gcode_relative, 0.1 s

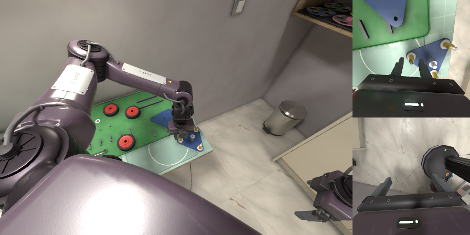R 365 -291 972, 0 1 -100, -97 25 0, 110. L 416 184 850, 0 0 -100, 64 -77 0, 40. Base. Head 30 54. Camera 119 36 1472, 51 29 -81, 50 -87 0

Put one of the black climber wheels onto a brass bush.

T2 G91 G1 X-6.8 Y10.1 Z15.2 A0.0 B0.0 C-0.5 S79.9
